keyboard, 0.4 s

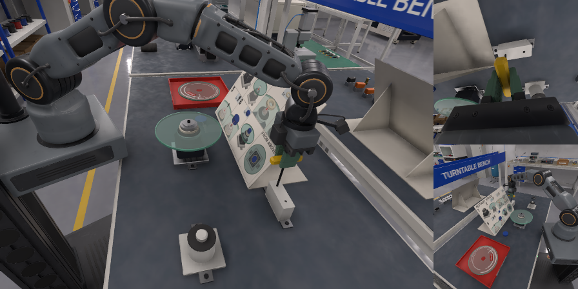R 185 360 407, 0 100 0, 23 0 -97, 17. Base. Camera 511, 4 63 78, 100 -6 0

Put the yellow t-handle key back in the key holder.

> f10 x17
